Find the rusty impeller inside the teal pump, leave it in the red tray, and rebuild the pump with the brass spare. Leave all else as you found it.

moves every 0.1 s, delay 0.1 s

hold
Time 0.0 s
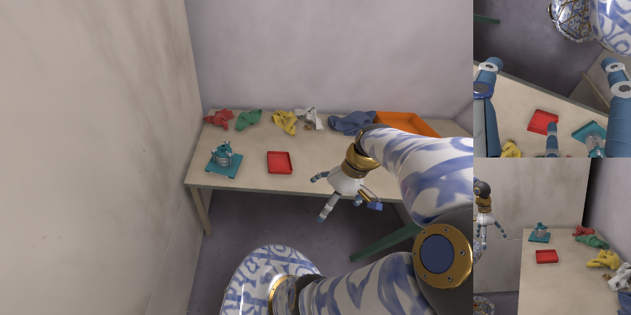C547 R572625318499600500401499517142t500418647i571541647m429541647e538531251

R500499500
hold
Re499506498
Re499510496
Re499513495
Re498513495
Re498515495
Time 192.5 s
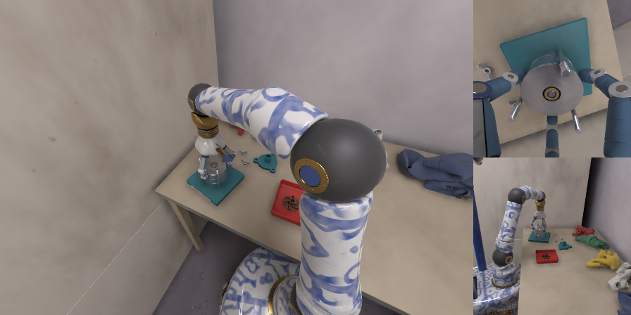C547 R478616347500600500400500492085t500447646i544525647m458524647e525538283

R500481500500501500500t500498500i503502500
R500473499
R501468500t500501500
R508473503
R516483507
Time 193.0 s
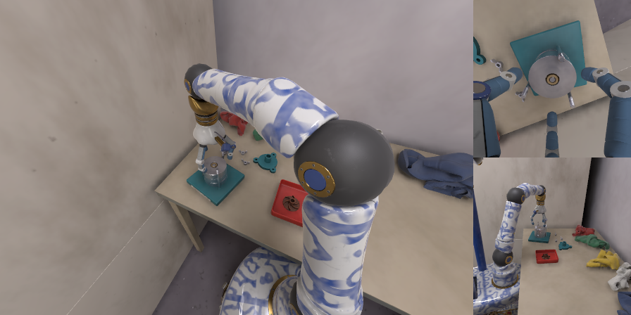C547 R479603348500600500400500493093t500446646i547527647m453527647e526537281

R530491513500500500500
R542497519
R548501521
R547504520
R545508519
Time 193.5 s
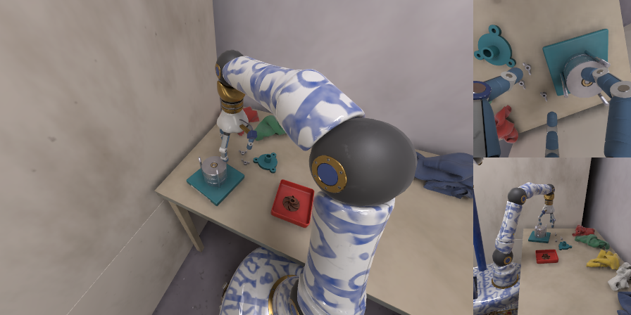C547 R499602356500600500400500492092t500446646i547527647m453527647e531536281

R543513519
R540518518
R538522517
R538527516
R536528516
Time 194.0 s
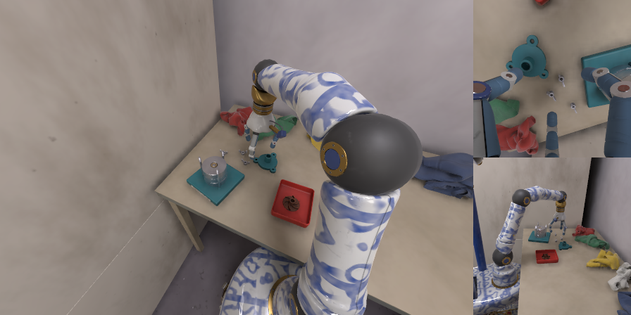C547 R521612365499600500400499492092t500446646i547527647m453527647e536538286

R529523512
R520515508
R509507504
hold
R500500500
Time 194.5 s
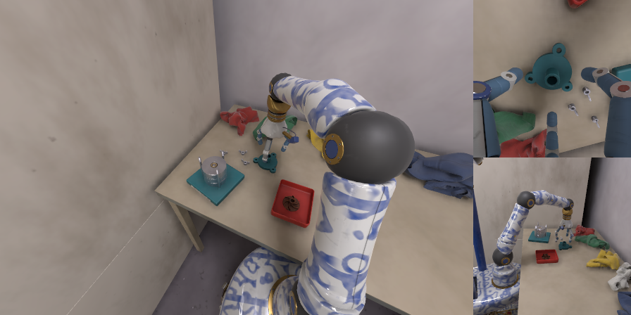C547 R530619369500600500400500493092t500446646i547527647m453527647e539540290

hold
Rt500503500i497499500m502499500
R500502500t500505500i496498500m504498500
R500505500t500505500i496498500
R500506500t500505500i496498500m504498500
R500506500t500505500i496498500m504498500
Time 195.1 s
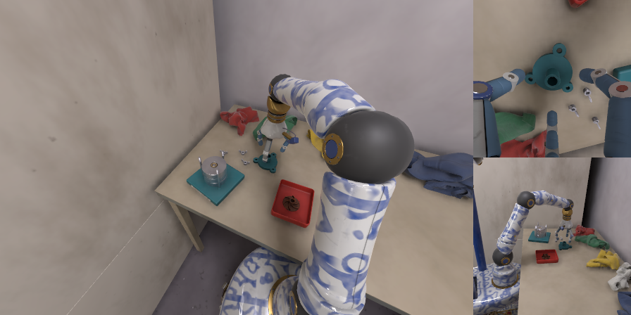C547 R530621369500600500400500493084t500451646i544525647m456525647e539540290

R500506500t500505500i496498500m504498500e496500500
R500506500t500505500i496497500m504497500
R500506500t500505500i496497500m504497500
R500506500500501499500t500505500i496497500m504497500
R500506500t500505500i495498500m505498500
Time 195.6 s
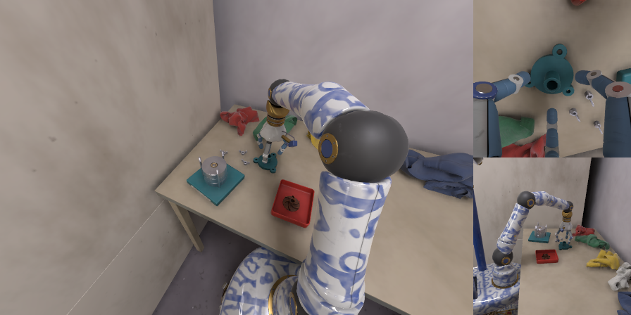C547 R530624369500600500400500493071t500458646i538522647m462522647e538540291

R500506500t500505500i495498500m505498500
R500506500t500505500i495498500m505497500
R500506500t500505500i496497500m505497500
R500506500t500505500i496497500m505497500
R500506499t500505500i496497500m505497500
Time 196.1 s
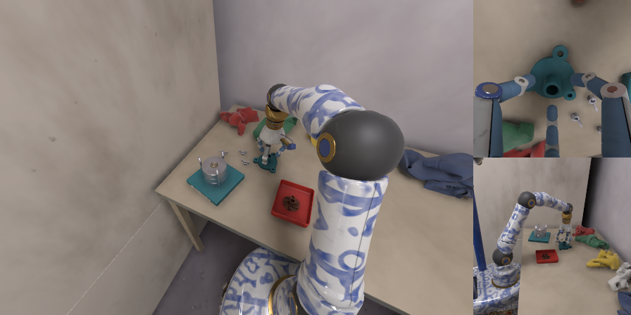C547 R530627369501600500400501493055t500466646i532518647m469518647e538541292

R500505499t500505500i495497500m505497500
R500505500t500505500i495498500m505497500
Rt500505500i495498500m505497500
Rt500504500i495497500m505497500
Rt500504500i496497500m505497500
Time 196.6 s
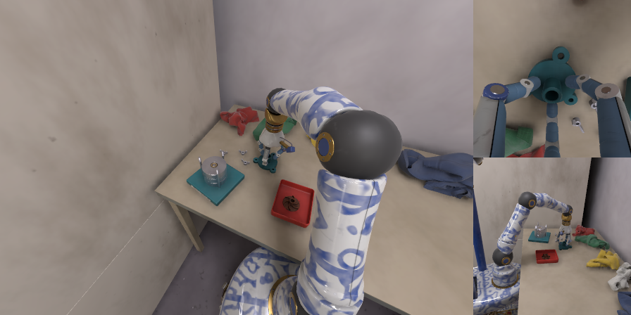C547 R530630369501600500400501493040t500474646i525515647m476514647e538541292

Rt500504500i496497500m505497500
Rt500504500i495497500m505497500
Rt500504500i495497500m505497500
Rt500504500i495497500m505497500
Rt500499500i495497500m505497500
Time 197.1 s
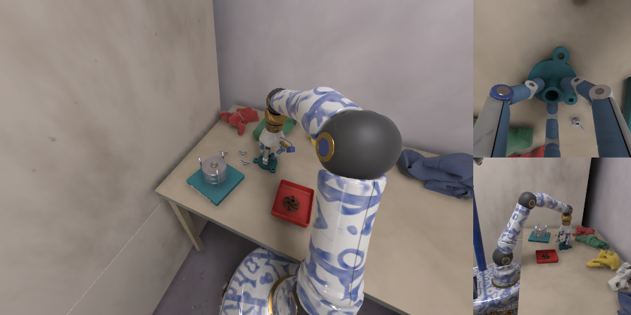C547 R530630369501600500400501493026t500479647i518510647m483510647e538541292

Rt500504498i494497497m506496497
Rt500513494i484491491m517490490
Rt500522489i474486482m526485481
Rt500523488i472484480m529484479
hold
Rm528484480
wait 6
R500490499
R498480498500500501500
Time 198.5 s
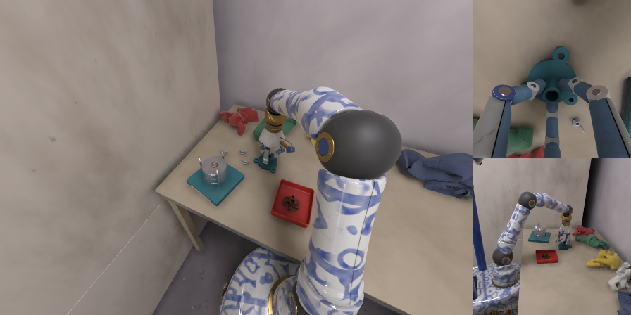C547 R530630369501600500400501493021t500481646i516509646m485509646e538541292

R491470496
R484462493
R476457489
R470457486500499500500
R468461485
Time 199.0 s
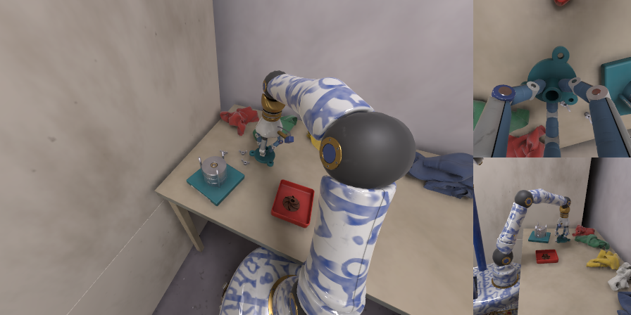C547 R522612366500600500400500493021t500481646i516509646m485509646e535538285

R468466486
R468472486
R467477485500499500500
R465482484
R463486483
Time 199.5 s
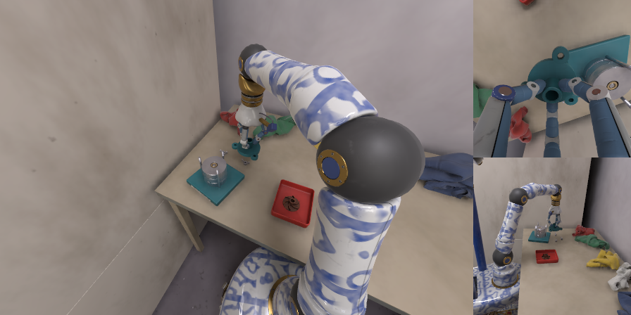C547 R505598358500600501400501492021t500481646i516509646m485509646e531536281

R458491482
R456493481
R458497481499499501500
R465499484
R477503489
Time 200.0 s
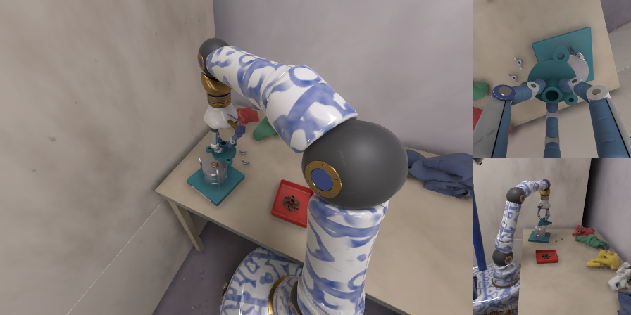C547 R483595349500600500400500491021t500481646i516509646m485509646e526537281

R488506494
R496504498m527483480
hold
hold
hold
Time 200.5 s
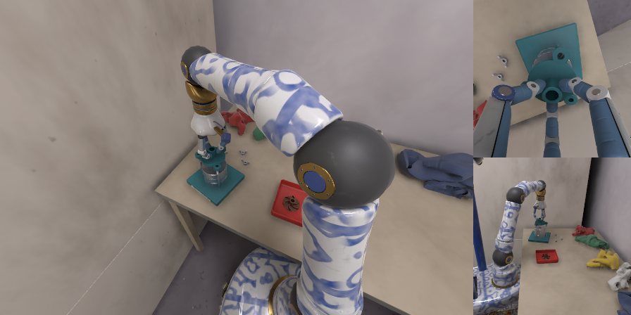C547 R478597347500600500400500491021t500481646i516509646m485509646e525537281

R500499500
R500502500
R500503499
R500503499
R500503500
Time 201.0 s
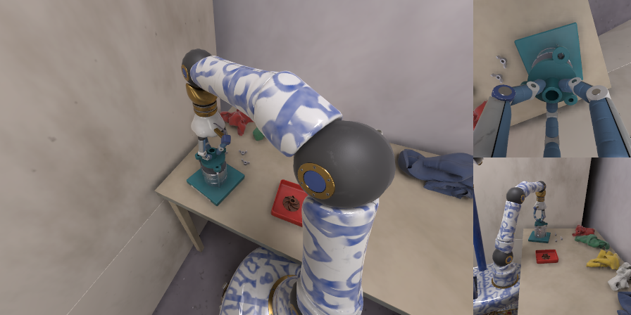C547 R478599347500600500400500491021t500481646i516509646m485509646e525537281

R501504500
R501504500
R500503499
R500503500
R500503500
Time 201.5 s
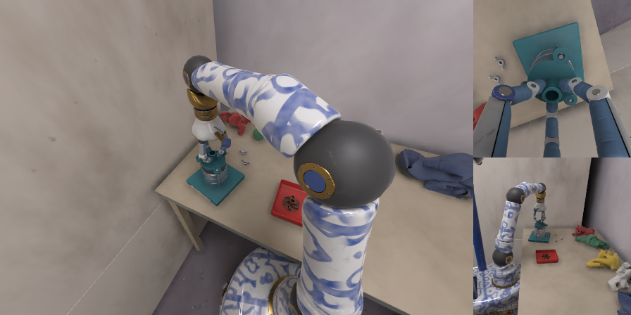C547 R478602347500600500400500491021t500481646i516509646m485509646e525537281

R501503500
R500503499
R500503499
R500503500
R501503500
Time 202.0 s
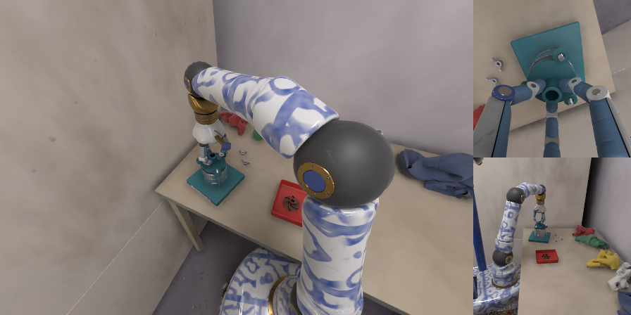C547 R478605347500600500400500491021t500481646i516509646m485508646e525537281

R500503500
R500502499
Ri474483481
hold
hold
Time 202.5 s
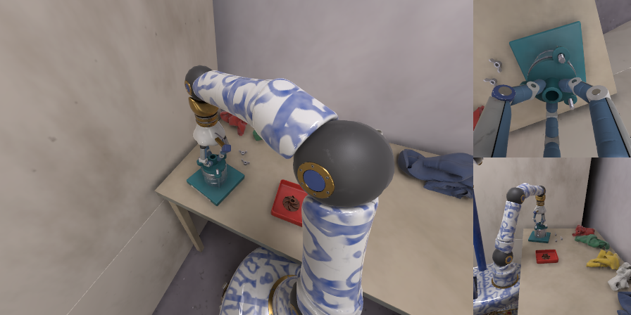C547 R478606347500600500400500491021t500481646i516509646m484509647e525537281

R500501500t500512495i486491492m515491492
R500501500500499500500t500501500i499500500m501500500
Rt500499500i501501500m499500500
Rt500498500m499501500
Rt500498499i501500499m499501499
R501500500t500498500i502501500m498501500
R501499500t500491500i508504500m491505499
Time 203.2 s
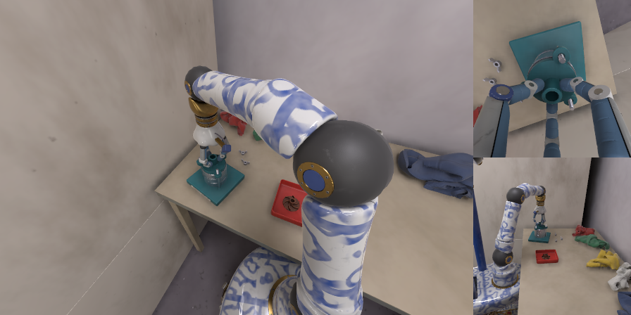C547 R478607347500600500401500490027t500478646i519511646m482510647e525537281

R500497500
R500490500t500494500m494504500
R500482500
R501474503500496500500i501501500
R501470507500492500500
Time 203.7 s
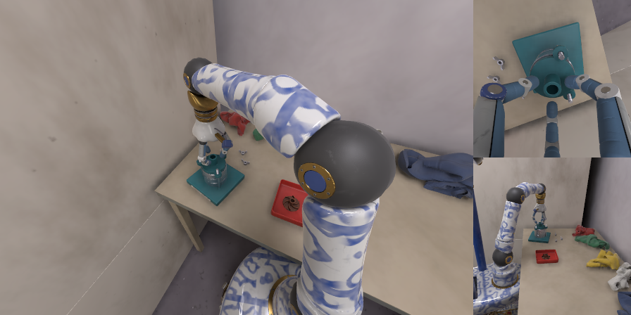C547 R478600347500600500401500488044t500470646i526515646m474515647e525537281

R502473512500490500500
R503477517500489500500
R504484523500487499500
R505490529500485499500
R505497532500484500500
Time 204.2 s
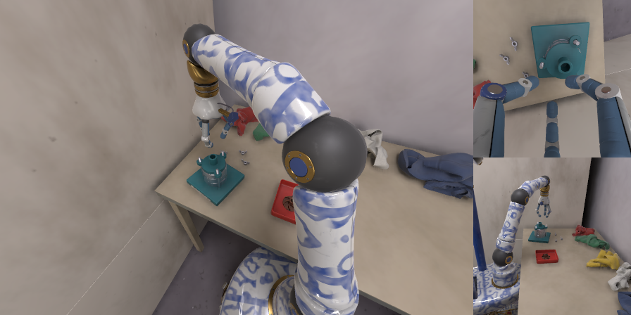C547 R480589358500600500406500466044t500470646i526515646m474515647e523542291

R505503533500483500500
R505510531501482500500
R505515528501482500500
R504521523501482500500
R503527519500482500500
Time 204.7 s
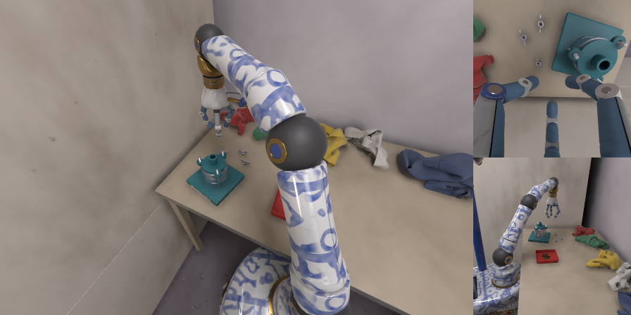C547 R482595373500600500422500438044t500470646i526515646m474515647e521550304

R503535516500480500500
R502541514501478500500
R502547512501479500500
R502547511501481500500
R502539509500486500500
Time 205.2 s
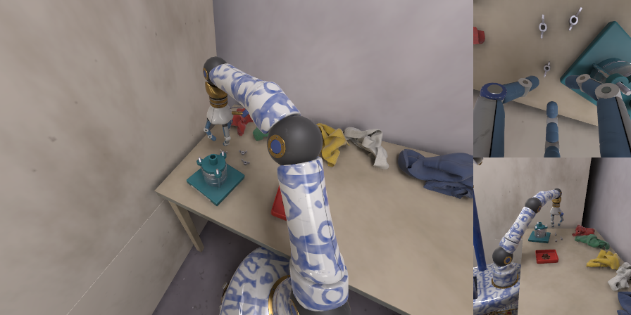C547 R484617380500600500450500413044t500470646i526515646m474515647e524554309

R501526505500491500500
R500512502
R500503501501499500500
hold
hold
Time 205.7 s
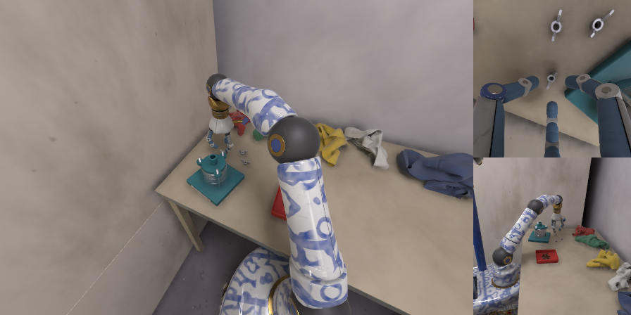C547 R484624382500600500457500409044t500470646i526515646m474515647e524556311

R500505500500499500500t500502500i498499500m503498500
R499512501500497500500t500504500i496498500m504497500
R499519501500497500500m504497500
R500521501500498500500t500504500i496498500m505497500
R500518500t500504500i496498500m505498500
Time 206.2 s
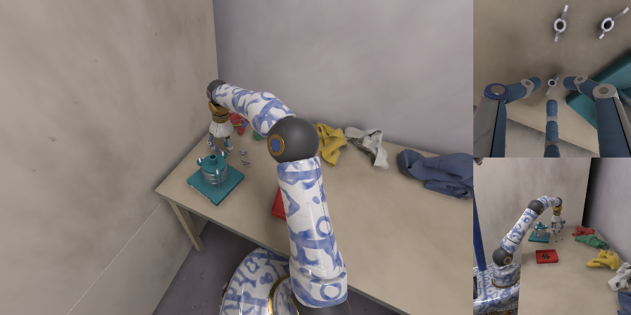C547 R484631382500600500461500408035t500474646i522513646m478512647e524557312

R500512501t500504500i496498500m505498500
R500506500t500504500i496498500m505497500
Rt500504500i496498500m505497500
Rt500504500i496498500m505497500
Rt500504500i496497500m505497499
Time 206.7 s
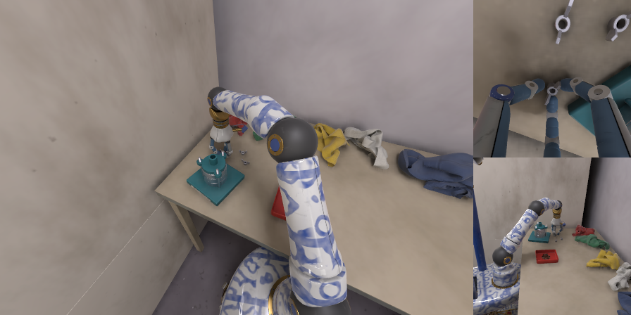C547 R483635382500600500461500408021t500481646i517510646m486508647e524558313

Rt500504500i496497500m505497499
Rt500504500i496497500m505497500
Rt500504500i496497500
Rt500499500i495497500m499500500
Rt500503499i496498498m504498498
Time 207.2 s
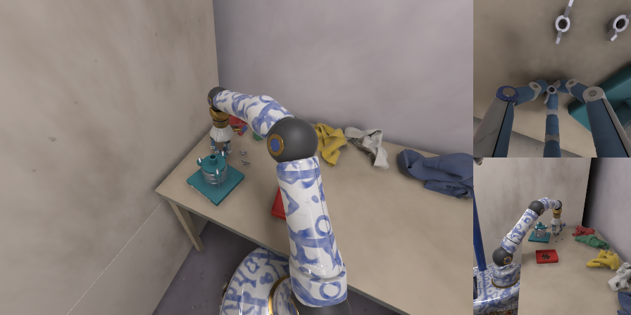C547 R483634382500600500461500408013t500484647i513507648m489506647e524558313

Rt500507496i492495494m509494494
Rt500511495i490494493m513493492
Rt500509496i492495495m509494494
hold
Ri492494496m508494496
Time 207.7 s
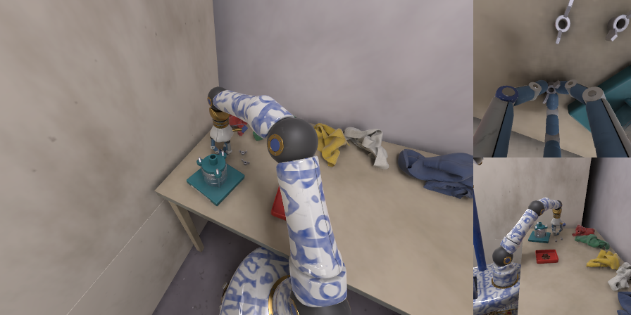C547 R483635382500600500461500408011t500484646i511507646m491506646e524558313

R500498500i492494495m508494495
R500491500m509494495
R500481500500501500500t500509496i491493495
R500467499500503500500m509493495
R500457499500504500500m509493494
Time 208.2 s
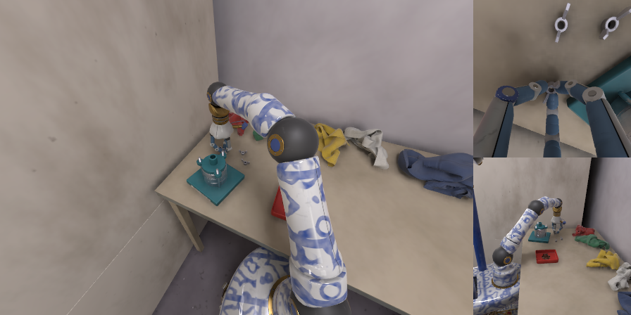C547 R483627382500600500459500409010t500484646i511507646m491506646e524557312

R499452497500505500500i490493494
R498454495500506500500t500511495i489492493m511492493
R496460491499507500500
R494467488499506500500
R490473482500506500500
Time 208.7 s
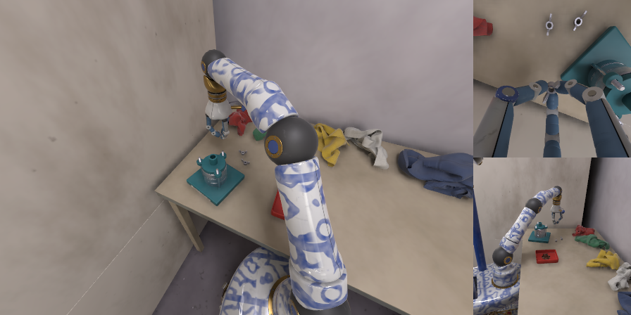C547 R482604379500600500450500414010t500484646i511507646m491505646e522554309

R487478476500506500500
R485483470500506500500
R481488465499507500500
R479493459499507500500
R477499456500507500500
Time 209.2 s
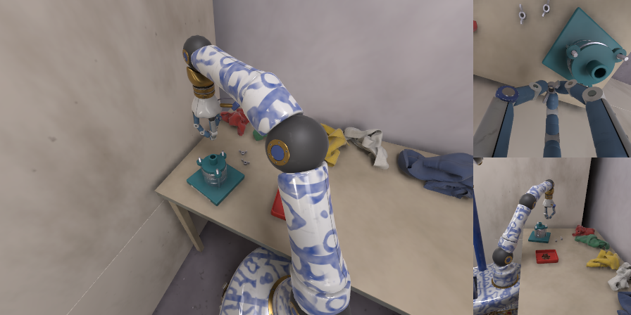C547 R473596362500600500440500420010t500484646i511507646m491505646e521546297

R480504461500505500500
R485508470499503500500
R491512483499502501500
R495513492
R499509497t500512494i490491493m510491493
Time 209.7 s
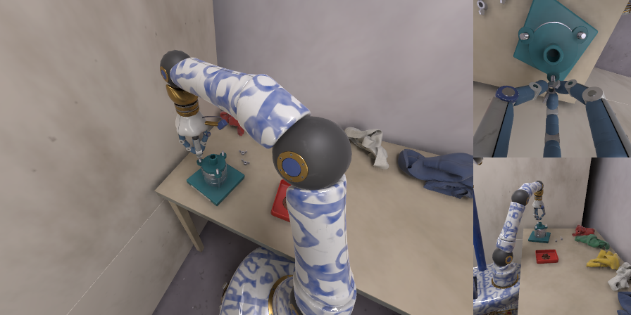C547 R465601349500600500435500424010t500484646i511507646m491505646e521541289

R500503500
hold
hold
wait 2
R500501500
R500503500
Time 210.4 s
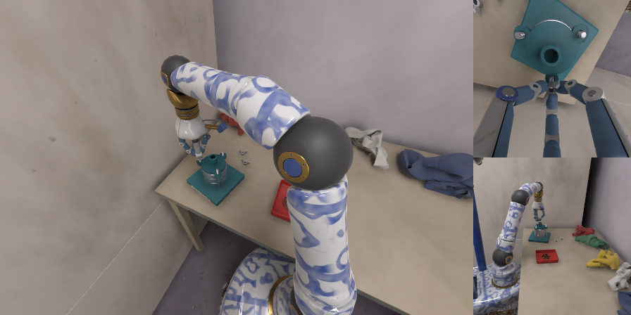C547 R465602349500600500435500424010t500484646i511506646m491505646e521541289

R500504500
R500504500
R500504500
R500505500i491491494
R500505500
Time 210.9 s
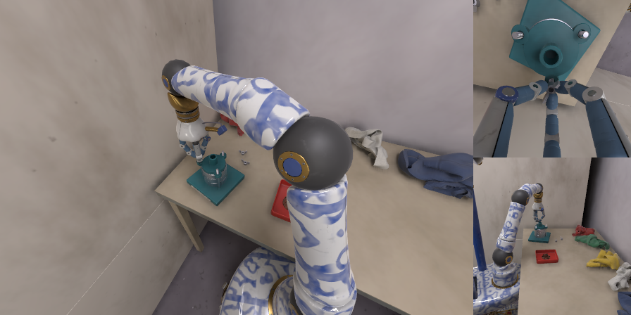C547 R465605349500600500435500424010t500484646i511506646m491505646e521541289

R500505500
R500504500
R500504500
R501503500
hold
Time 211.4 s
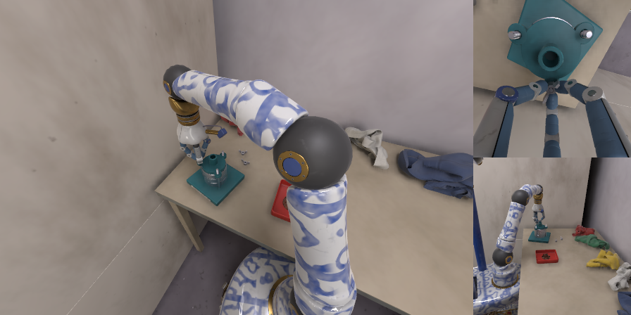C547 R465607349500600500435500424010t500484646i512506646m491505646e521541289

R501500500
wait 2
Rt500506497i495495497m505495497
Rt500499500i499500500m501500500
R501500500500499499500i501500500m499500500
Rt500499500i502500500m499501500
R500500500500500500500t500498500i502500500m499500500
Rt500497500i503501500m498501500
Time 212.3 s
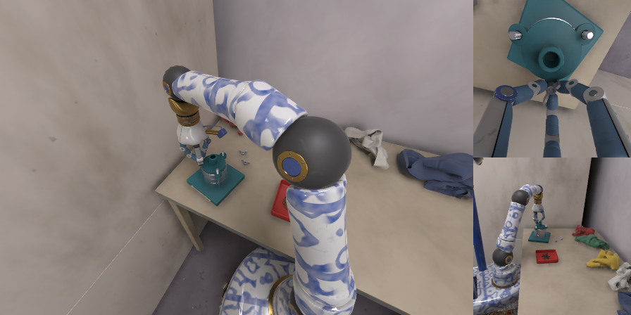C547 R465607349500600500435500424015t500482646i513508646m489507647e521541290

Rt500491500i509504500m489506499
R500498500t500487500i514508500m484509499
R500490500t500491500i511506500m487507500
R501481500
R503477502i502501500
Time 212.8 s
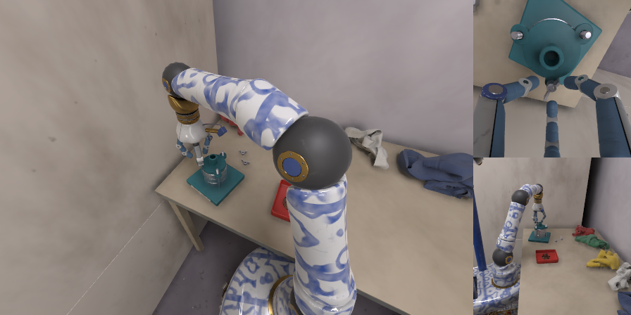C547 R465603349500600500435500424043t500470646i526515646m475514646e521541289

R507478506500499500500
R516483514500497500500
R526488522500494500500
R536494531500490500500
R543498536500488499500
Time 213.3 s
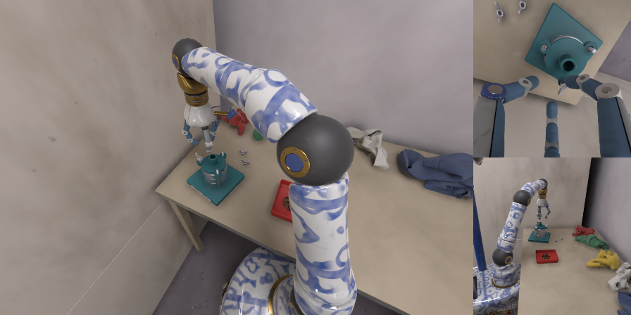C547 R476595358500600500442500418044t500470646i526515646m474515646e524542293

R543502537500487499500
R539505533500487500500
R531511526500488500500
R524516520500490499500
R518528516501490499500
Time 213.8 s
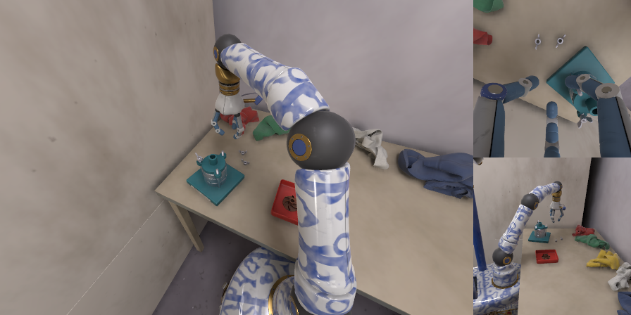C547 R495599373500600499462499408044t500470646i526515646m474515646e530547301

R517538515501489500500
R518545515500489500500e506505508
R518546515500490500500e505507510
R513537512501493500500e505507509
R510524508501496500500
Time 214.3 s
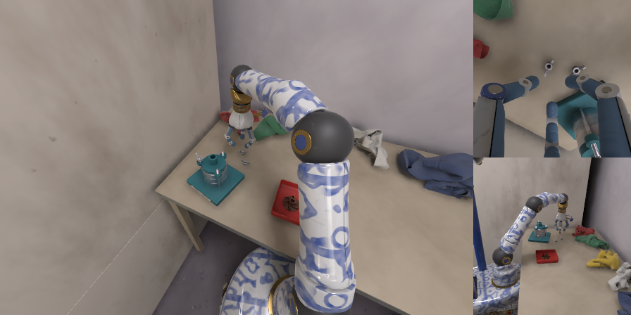C547 R503621381500600500479500402044t500470646i526515646m474515646e534550306

R505512503
R502504501
hold
hold
R499505500t500505500i496498500m504498500
R499512501500499500500
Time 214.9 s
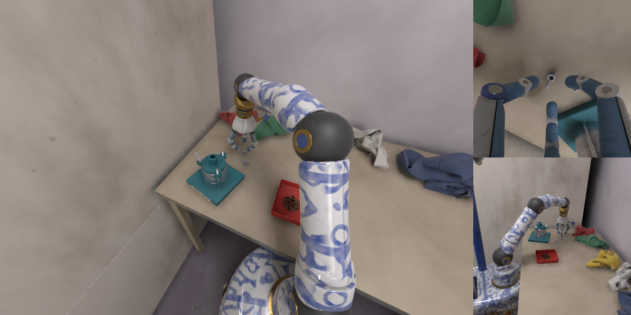C547 R505624382500600500480500402044t500470646i526515646m474515646e534551307

R500519501t500505500
R500521501t500505500i496498500m504498500
R500518500t500505500m504498500
R499512501t500505500i496498500
R500506500t500505500i496498500m504498500
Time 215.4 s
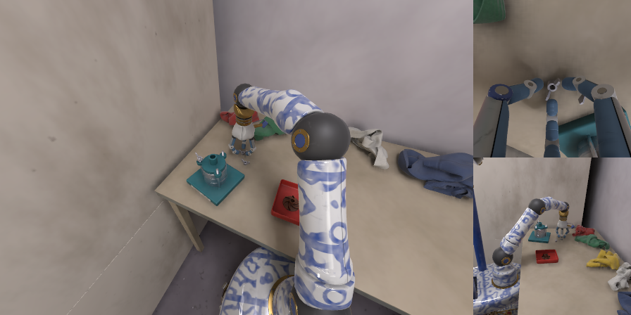C547 R505633382500600500481500402030t500479646i520512646m480512646e535552309

Rt500505500i496498500m504498500
Rt500505500i496498500m504498500
Rt500505500i496498500m504498500
Rt500505500i496498500m504498500
Rt500499500i496497500m504497500
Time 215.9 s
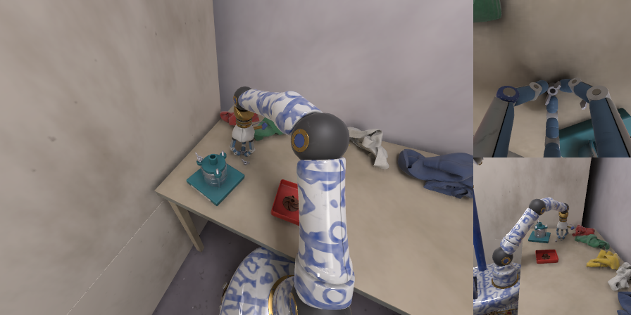C547 R505634382500600500481500402018t500486647i515509647m485509647e535552309

Rt500499500i496497500m499500500
Ri495496500
Ri495496500
Rt500503499i498498499m502499499
Rt500507497i496497497m507496497
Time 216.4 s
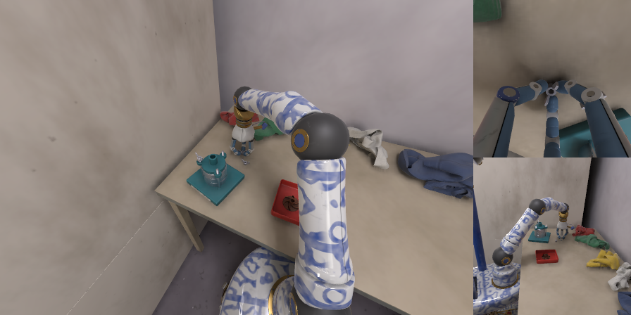C547 R505634382500600500481500402015t500484647i510507647m485509647e535552309

Rm508495497
Rt500507497i495496496
Rt500507497i494495496m506494497
R500498500t500508496i493494496m507494496
R500490499i494495496m508493496
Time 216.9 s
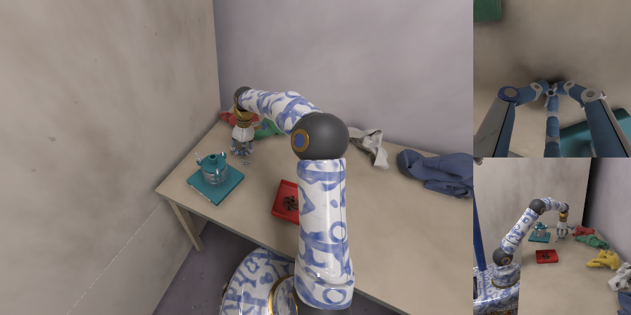C547 R505634382500600500481500402011t500486647i509506646m487508646e535552309

R499480498500502500500
R495468493500506500500t500508496
R491459487500510500500
R487452480500515500500
R484451476500519500500t500509496i493494496m508492495
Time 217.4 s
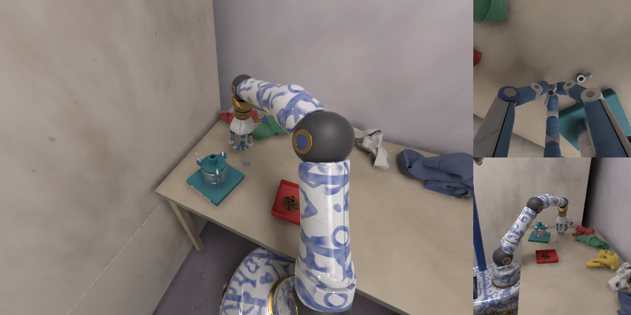C547 R502619378500600501471501404011t500486646i509506646m488508646e533547302

R483455476500519500500t500511495i492493495m510491493
R484461477499517500500t500512494i491492494m511490492
R484471476499514500500
R483482474499512500500t500511494m510491493
R481492471499510500500t500510495i493494496m508492495
